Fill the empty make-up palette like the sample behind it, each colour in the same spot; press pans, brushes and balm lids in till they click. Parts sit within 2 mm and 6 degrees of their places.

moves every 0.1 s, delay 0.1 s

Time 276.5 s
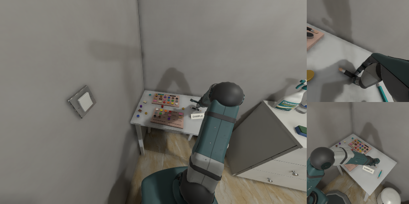C543 R598668407486598511561500579000t514537624i516558625m507545562e563557318

R501501498507512507500
R501501498506509505500
R500500499505507504500
R500501499504507504500
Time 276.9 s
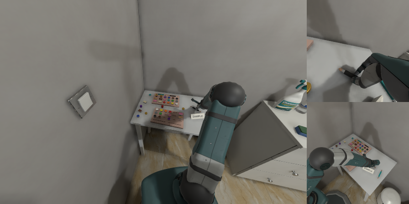C543 R598668407480595523574499568000t516537624i516558625m507545562e563557317

R500501499505507505500
R500501499506508505500
R500501499506507504500
R501501499506507504500
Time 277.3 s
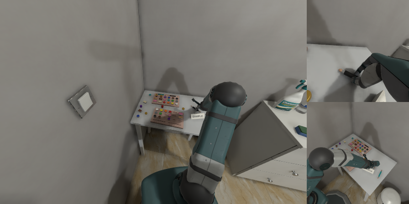C543 R598668406476591533581500559000t516537624i516558625m507545562e563556316

R500501499506507504500
R500501498506507504500
R500501498507507504500
R500501499507506504500t501507498i501493498
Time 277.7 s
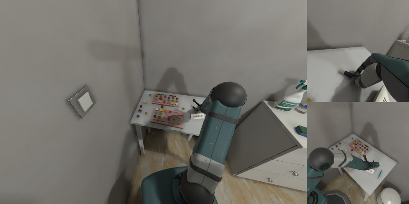C543 R598668406475587543586500551000t516537624i516558625m507545562e564556316

R500500500504504502500t500503499i500497499
Rt500499500i500501500
Rt500497500i500503500
R500500500500500500500t499502500i500498500m499498512
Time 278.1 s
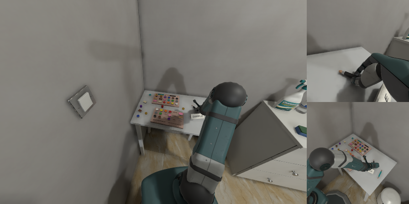C543 R598668406474583549588500547002t516535624i516559626m507545562e564556316

Rt500506498i501493498m499498511
Rt500511497i501489497m500499505
Rt501511496i502489496m500500497
R500498500m500500497
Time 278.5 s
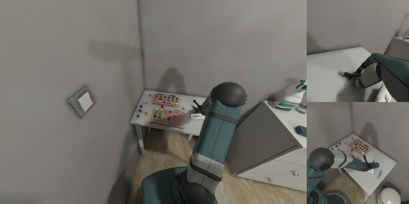C543 R598668406474583549588500547000t515537624i516558625m506543571e564557316

R500492500t501510497m500500497
R498485499m500500497
R493478497499499500500
R484475494499497499500m500500497
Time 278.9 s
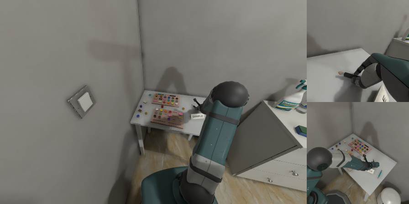C543 R597664406474583549588500547000t515537624i516558625m506543567e563555314

R471476489498494499500
R459480484498492499500
R452485482498490499500m500501498
R450489482498490499500
